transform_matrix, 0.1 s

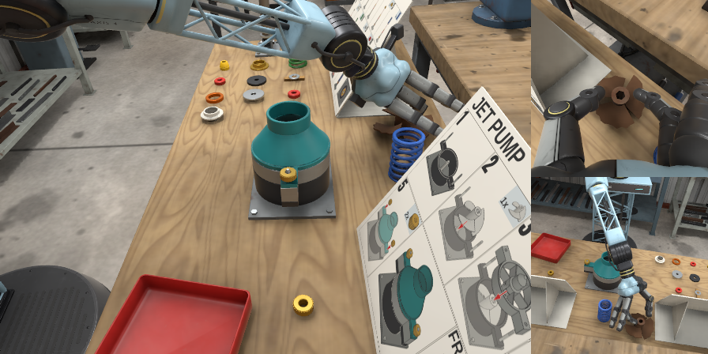R 1108 63 80, 62 36 -70, 50 -87 0, 48, tips 0 -37 176, 30 122 159, 0 34 178, -30 125 157. Base. Camera 775 -712 536, 2 78 -62, 99 -10 -9
matrix: 0.606 0.501 0.618 1.108 0.349 -0.865 0.360 0.063 0.715 -0.003 -0.699 0.080; gripper: 0.048; thumb: 0.000 -0.037 0.176; index: 0.030 0.122 0.159; middle: 0.000 0.034 0.178; ring: -0.030 0.125 0.157
base: 0.000 0.000 0.000

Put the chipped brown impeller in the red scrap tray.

matrix: 0.604 0.499 0.621 1.111 0.347 -0.867 0.359 0.063 0.717 -0.002 -0.697 0.058; thumb: 0.000 -0.036 0.176; index: 0.030 0.126 0.156; ring: -0.030 0.125 0.156
